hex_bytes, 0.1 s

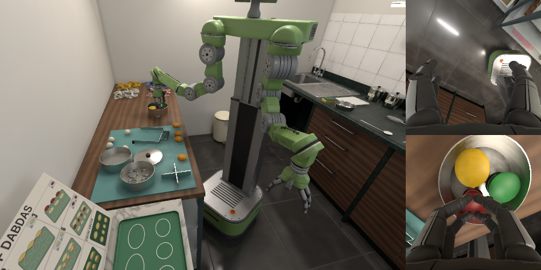R -308 639 1376, 0 100 0, 32 0 95, 1, tips 20 -9 147, 18 8 147, -18 9 148, -18 -8 148. L 360 625 527, 0 100 0, -74 0 68, 126, tips 18 74 147, 18 -74 147, -18 -74 147, -18 74 147. Base. Camera 708, 2 54 84, 100 -3 0

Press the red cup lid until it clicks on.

7FF8007F4800800800FE8800800800800800800800800800800800800800800800800800800000800800800800800800800800800800800800800800800
